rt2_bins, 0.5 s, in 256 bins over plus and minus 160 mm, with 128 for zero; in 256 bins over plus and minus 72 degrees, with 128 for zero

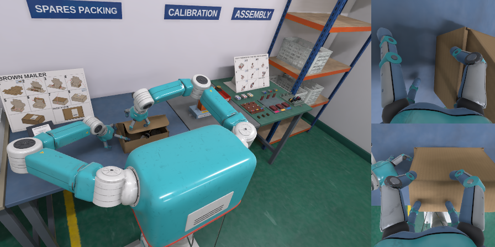R 441 47 984, 47 -2 -89, -66 -68 -33, 84, tips 0 -49 123, 49 0 123, 0 48 123, -48 0 123. L 521 151 833, 33 -45 -83, 67 -51 54, 86, tips 0 50 123, 90 0 114, 0 -50 123, -98 0 107. Base. Camera -345 338 1663, 62 -47 -63, -51 -85 14

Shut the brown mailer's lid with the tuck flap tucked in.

0 136 127 113 127 123 128 84 128 128 128 128 128 128 128 129 128 128 128 128 128 128 128 128 128 128 78 128 128 128 128 128 128 128 128 128 130 128 128 128 128 128
